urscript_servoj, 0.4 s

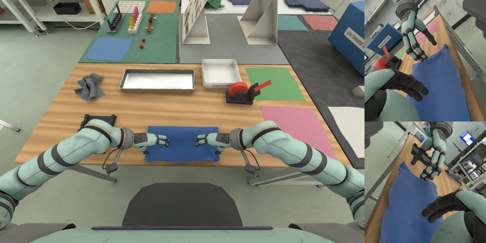R joints 20 53 -35 140 75 -68 16, 305 -92 870, 2 19 -98, 37 91 18, 64, tips 12 1 104, 18 77 105, 4 78 105. L joints 18 53 -33 139 79 -68 11, 304 94 870, 1 -20 -98, -33 93 -19, 64, tips 13 -1 105, 18 -78 105, 3 -78 105. Torso joints 239. Base. Head 0 52. Camera 133 0 1348, 51 0 -86, 0 -100 0
servoj([0.3418, 0.9291, -0.6124, 2.4476, 1.3035, -1.1827, 0.2857]) # right
rq_move(52) # right
set_thumb([0.012, 0.001, 0.104]) # right
set_index([0.018, 0.077, 0.105]) # right
set_middle([0.004, 0.078, 0.105]) # right
servoj([0.3227, 0.9171, -0.5799, 2.4281, 1.3777, -1.1922, 0.1930]) # left
rq_move(53) # left
set_thumb([0.013, -0.001, 0.105]) # left
set_index([0.018, -0.078, 0.105]) # left
set_middle([0.003, -0.078, 0.105]) # left
set_torso([0.239])
set_base([0.000, 0.000, 0.0000])
set_head([-0.0005, 0.9000])

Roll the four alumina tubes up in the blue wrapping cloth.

servoj([0.1771, 0.8167, -0.5354, 2.4555, 1.0067, -1.0800, 0.3381]) # right
set_thumb([0.013, 0.001, 0.104]) # right
set_middle([0.004, 0.077, 0.105]) # right
servoj([0.1644, 0.8094, -0.4973, 2.4307, 1.0981, -1.0726, 0.2351]) # left
